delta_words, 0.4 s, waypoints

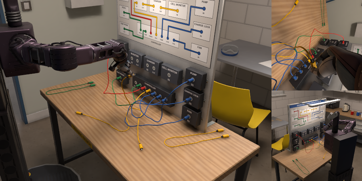R -21 498 1162, 67 73 13, -47 29 83, 2, tips 15 30 104, 15 50 105, 5 37 53, -9 35 47, -18 35 42. Base. Camera 1568, 0 45 89, 100 0 0

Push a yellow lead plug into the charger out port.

R right 69 down 21 away 111 tipaway 1 ccw 7 tipleft 1 close 2t502521491i502478490m500500500r500500500l500500500 B500500500
